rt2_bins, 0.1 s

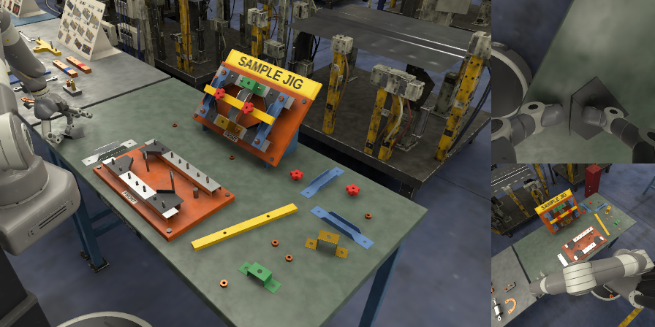R 492 433 7, 11 -13 -99, 98 20 9, 19, tips 0 -22 158, 30 125 157, 0 20 160, -30 125 157. Base. Camera -266 -752 812, 70 38 -60, 48 -88 1

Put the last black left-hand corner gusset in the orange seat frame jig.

0 128 128 128 128 128 128 243 128 128 128 128 128 128 128 128 128 128 128 128 128 128 128
